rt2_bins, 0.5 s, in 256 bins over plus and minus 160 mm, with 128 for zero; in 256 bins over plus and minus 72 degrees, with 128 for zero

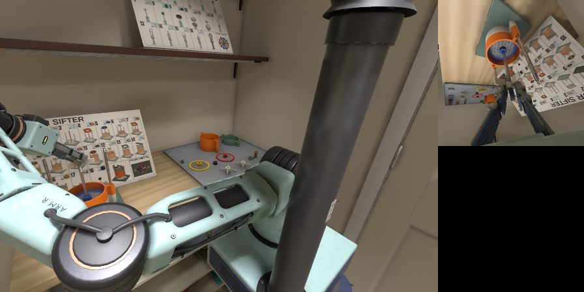R 483 355 214, 52 -53 -68, 72 69 1, 21. Base. Camera -167 374 499, 70 -59 -40, -63 -78 6

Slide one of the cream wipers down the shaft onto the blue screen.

0 130 128 82 128 128 128 253 128 128 128
